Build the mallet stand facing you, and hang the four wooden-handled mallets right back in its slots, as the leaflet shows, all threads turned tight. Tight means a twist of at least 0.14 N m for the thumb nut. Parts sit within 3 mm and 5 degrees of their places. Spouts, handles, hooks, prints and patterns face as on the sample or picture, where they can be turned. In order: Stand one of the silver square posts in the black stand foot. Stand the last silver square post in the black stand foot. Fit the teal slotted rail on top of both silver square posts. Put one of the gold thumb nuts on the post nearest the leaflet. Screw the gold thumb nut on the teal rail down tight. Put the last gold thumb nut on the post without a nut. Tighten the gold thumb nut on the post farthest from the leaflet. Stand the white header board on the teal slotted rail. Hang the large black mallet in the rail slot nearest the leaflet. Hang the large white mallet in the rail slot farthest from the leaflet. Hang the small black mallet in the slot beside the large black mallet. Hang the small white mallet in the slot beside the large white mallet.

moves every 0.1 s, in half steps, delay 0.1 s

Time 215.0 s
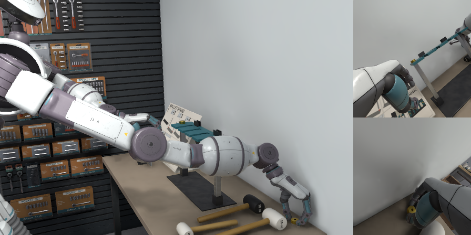C513 R603670563501600500578500437020t521537653i530578655m506577655e472592548 L468625698556583506418556490034t521469653i529415654m506415654e328549749

Rm500499500
Rt500507499i500495499m500499499
Rt501514496i500492497m500498498
Rt501516496i500491497m500496498
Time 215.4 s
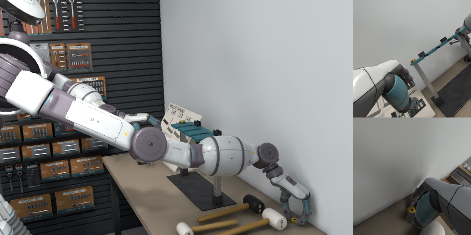C513 R603670563501600500578500437019t521537653i530577655m506576655e472592548 L468625698556583506418556489034t521469653i529415654m506415654e328549749

Rt502516496i500490497m500494498
hold
Ri499489497
hold
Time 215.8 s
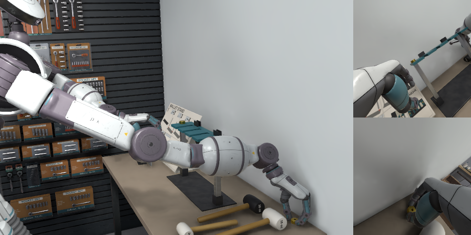C513 R603670563501600500578500437017t521538653i530577655m505575655e472592548 L468625698556583506418556490034t521469653i529415654m506415654e328549749

hold
R499496498t502517495
R497490500i500489496
R493476498
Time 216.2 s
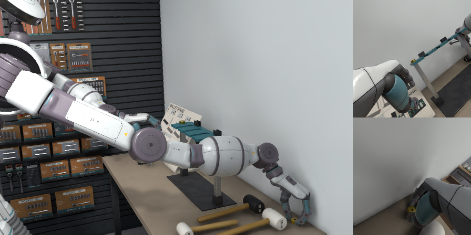C513 R603670563501600500578500437017t521538653i529577655m505575655e472592547 L468625698556583506418556489034t521469653i529415654m506415654e328549749

R488460497
R479440495500496500500
R472432499500490500500
R464430505500480500500
